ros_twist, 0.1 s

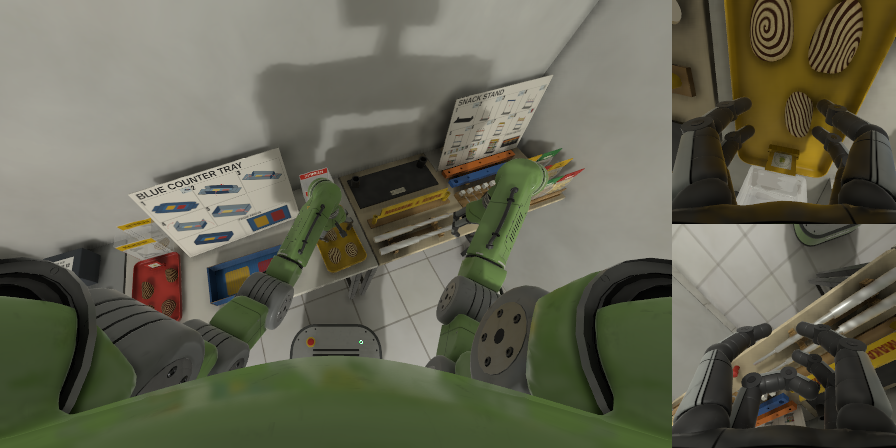R 429 -400 160, 0 0 -100, 26 97 0, 26, tips 18 -21 146, 18 22 146, -18 17 145, -18 22 97. L 496 3 32, 6 -11 -99, -48 87 -13, 72, tips 19 44 146, 18 -44 147, -18 -44 146, -18 44 147. Base. Head 0 62. Camera 98 -2 825, 47 0 -88, 0 -100 0

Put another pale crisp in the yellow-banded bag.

right_twist: {linear: {x: 0.000, y: 0.000, z: 0.000}, angular: {x: 0.00, y: 0.00, z: 0.00}}
right_gripper: {position: 0.027}
right_thumb: {thumb_x: 0.000, thumb_y: 0.000, thumb_z: 0.000}
right_index: {index_x: 0.000, index_y: 0.000, index_z: 0.000}
right_middle: {middle_x: 0.000, middle_y: 0.000, middle_z: 0.000}
right_ring: {ring_x: 0.000, ring_y: 0.000, ring_z: 0.000}
left_twist: {linear: {x: -0.033, y: 0.062, z: -0.001}, angular: {x: 0.41, y: 0.15, z: 0.00}}
left_gripper: {position: 0.072}
left_thumb: {thumb_x: 0.000, thumb_y: 0.000, thumb_z: 0.000}
left_index: {index_x: 0.000, index_y: 0.000, index_z: 0.000}
left_middle: {middle_x: 0.000, middle_y: 0.000, middle_z: 0.000}
left_ring: {ring_x: 0.000, ring_y: 0.000, ring_z: 0.000}
cmd_vel: {linear: {x: 0.000, y: 0.000}, angular: {z: 0.00}}
head: {pan: 0.00, tilt: 0.00}
